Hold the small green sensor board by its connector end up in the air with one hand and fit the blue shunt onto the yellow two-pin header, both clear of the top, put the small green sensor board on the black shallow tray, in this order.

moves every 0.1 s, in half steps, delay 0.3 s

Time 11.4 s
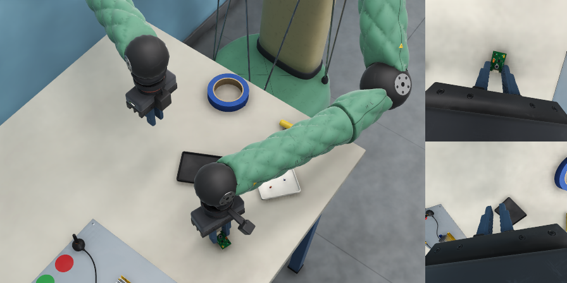C557 R469777440500600500567500574014e421739557 L506811383505600492415500447024e606768463

R522500500504520504500 L528464515500556500500
R536502496507532505500 L530466517500556500500
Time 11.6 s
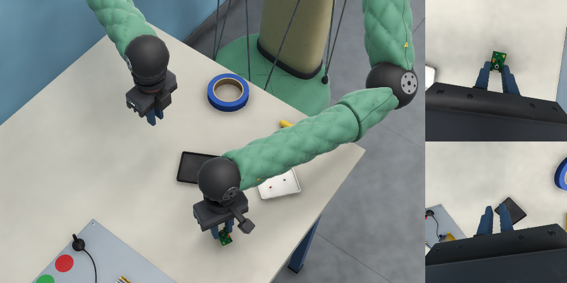C557 R469777440500600500567500574014e421739557 L507808383504600492410500456024e609766462

R549504493511542507500e545472451 L532468519502554500500
R553506492513550509500e542446443 L532472519502554500500
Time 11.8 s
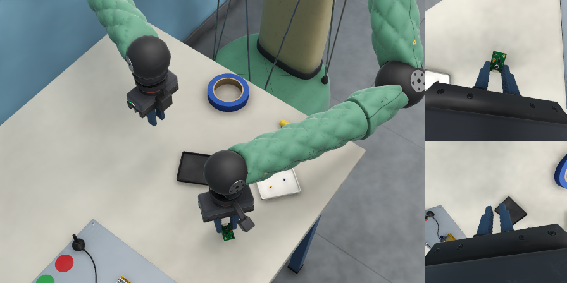C557 R469777440500600500568500573014e422739556 L509804384502600491403500474024e614763461

R557504492515556508500e550444440 L534474518500556500500
R562506493517558506500e556444440 L536474520500556500500
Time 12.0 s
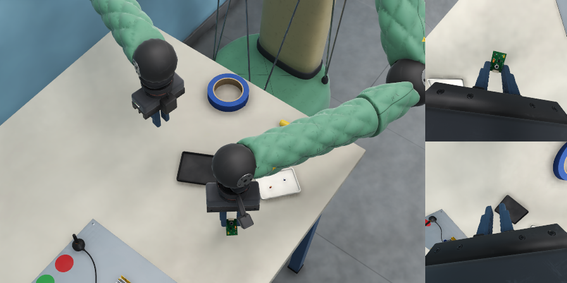C557 R472777439498600502575500566014e425739553 L512800386501600490400500495024e619760460

R562506493517556504500e558450445 L537476522500554500500
R560506494516556502500e565462449 L537476522500554500500
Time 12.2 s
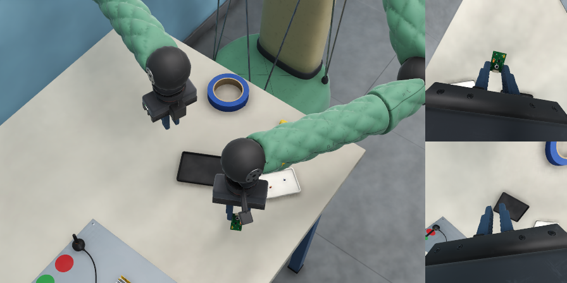C557 R479778438496600509587500548014e428734548 L517797388498600491402500521024e625757459

R564508493516558500500e573484454 L539478522500556500500
R563506491516556498500e576502462 L539482522502554500500
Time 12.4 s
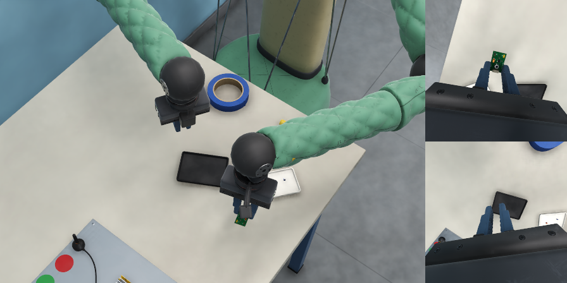C557 R484779437495599515594499533014e433728543 L520795389497600491407500536024e631754459

R566510493516556496500e573500464 L539482522502554500500
R565510491516556496500e571500468 L539482522500554500500
